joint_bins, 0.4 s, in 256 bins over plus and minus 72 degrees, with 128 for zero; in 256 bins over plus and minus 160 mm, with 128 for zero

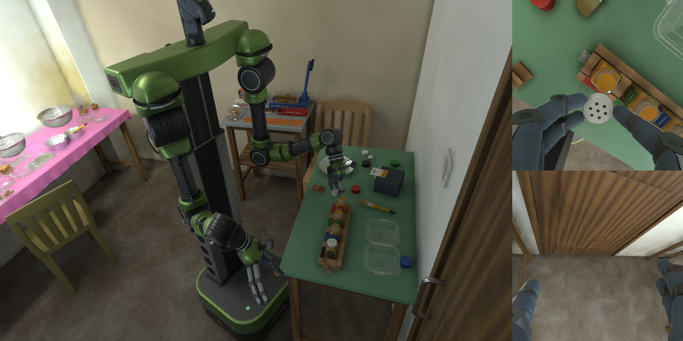R joints 20 0 129 37 -112 51, 524 -299 241, 69 -13 -72, 27 -87 41, 126, tips 0 -75 146, 12 74 147, -12 74 147. L joints 15 -8 128 30 -93 136, 427 258 154, -1 1 -100, 79 -62 -2, 30, tips 0 26 145, 12 -21 146, -12 -22 147. Torso joints 657. Base. Camera 918 -687 1091, -57 56 -61, 76 64 -11

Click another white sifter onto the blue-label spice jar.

128 128 128 128 128 128 255 128 128 128 128 128 128 128 128 128 101 138 124 114 132 152 56 128 128 128 128 128 128 128 128 128 128 128 128 128
